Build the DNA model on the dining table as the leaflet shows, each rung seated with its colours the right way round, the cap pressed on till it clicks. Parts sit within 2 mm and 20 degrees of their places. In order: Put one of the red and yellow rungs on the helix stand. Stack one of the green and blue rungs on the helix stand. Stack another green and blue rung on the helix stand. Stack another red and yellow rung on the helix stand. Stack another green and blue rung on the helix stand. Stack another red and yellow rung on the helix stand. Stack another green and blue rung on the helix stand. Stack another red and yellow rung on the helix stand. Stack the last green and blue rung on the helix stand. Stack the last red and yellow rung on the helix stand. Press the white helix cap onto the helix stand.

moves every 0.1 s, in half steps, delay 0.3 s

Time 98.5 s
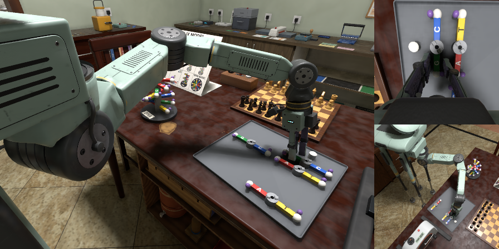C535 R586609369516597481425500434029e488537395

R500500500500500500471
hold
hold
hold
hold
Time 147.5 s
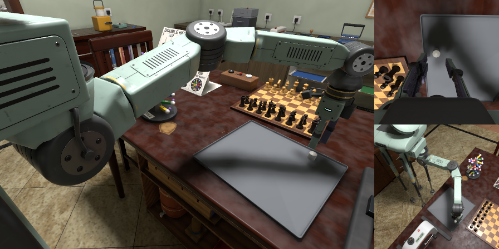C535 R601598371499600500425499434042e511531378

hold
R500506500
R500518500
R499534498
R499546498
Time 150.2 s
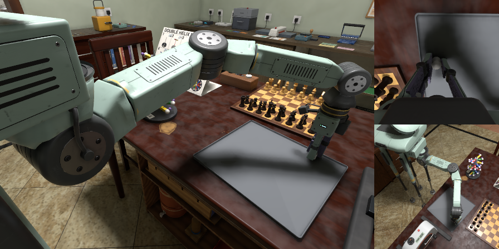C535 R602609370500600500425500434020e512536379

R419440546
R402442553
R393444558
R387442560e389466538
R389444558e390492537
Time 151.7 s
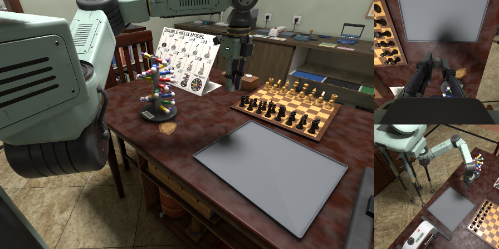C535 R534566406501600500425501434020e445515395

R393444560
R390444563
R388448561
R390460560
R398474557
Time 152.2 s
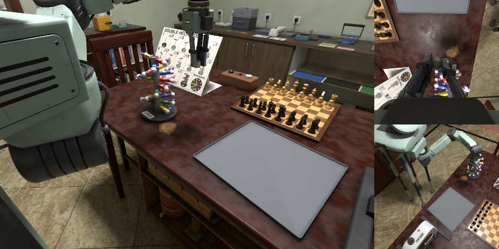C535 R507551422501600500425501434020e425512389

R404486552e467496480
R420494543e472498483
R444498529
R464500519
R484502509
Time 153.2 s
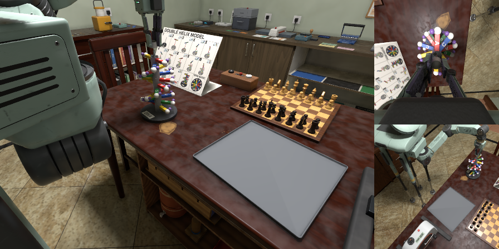C535 R471541441500600500425500434020e410511382

R498506501
R498510501
R498512501
R500512500
R500512500
R500512500
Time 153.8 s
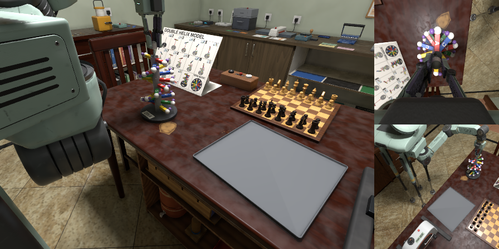C535 R471543441500600500425500434020e410512382

R501514502
R501512502
R500514500
R500514500
R498512501
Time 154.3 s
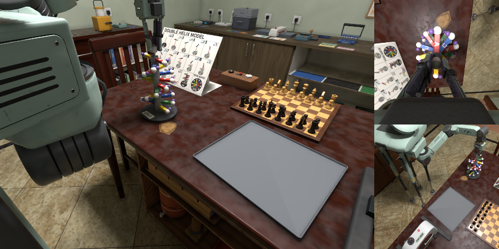C535 R471546441500600500425500434020e409513382

R500512503
R500514503
hold
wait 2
R501510502
R501506502
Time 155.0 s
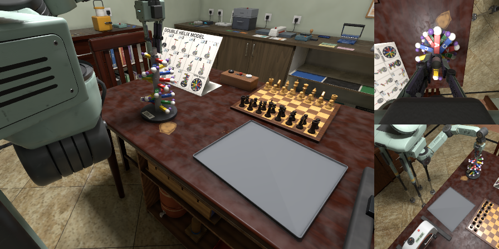C535 R471547441500600500425500434020e408514382

R501500502
R501498502
R501496502
hold
hold
R500500500500500500500
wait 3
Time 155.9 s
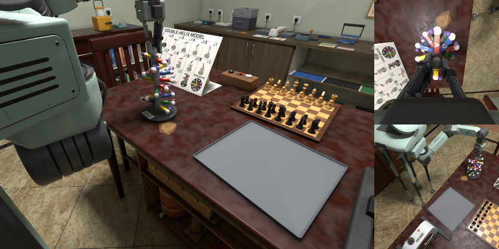C535 R471547441500600500425499434020e409514382

R500500500500500500525
hold
hold
hold
hold
hold
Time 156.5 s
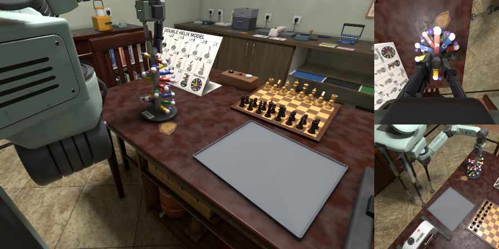C535 R471547441499600499425499434026e409514382

R500496500
R500488500502500499500
R502476499
R501464494
R498458484500500500512
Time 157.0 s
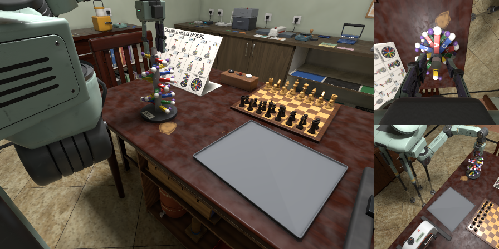C535 R471547441499600499425499434045e409514382

R492460466
R488466444500500500527
R485476424
R482486413499500498527e451506464
R482492416e453524478
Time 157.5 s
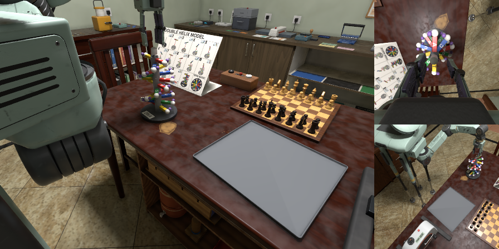C535 R470539438500600500425500434051e409509380

R484494429497500500514e462522483
R490496453498500501500e478508487
R493498470
R498500487
hold
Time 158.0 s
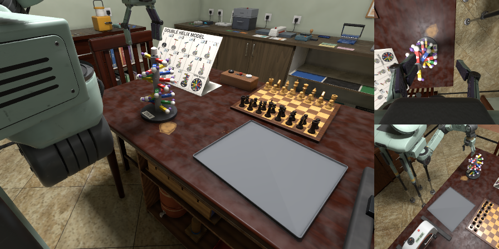C535 R466534418501600501425501434090e398511372

hold
hold
hold
hold
hold
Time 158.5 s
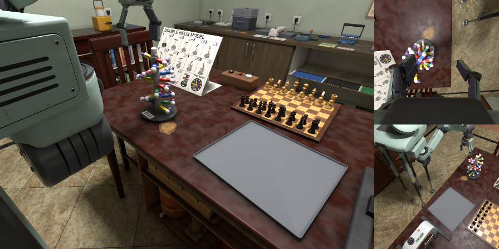C535 R465534414500600500425500434090e396511371

hold
hold
hold
hold
hold
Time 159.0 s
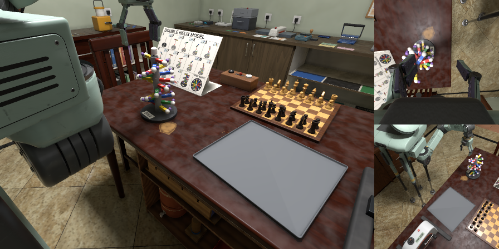C535 R465534414500600500425500434090e396511371

done
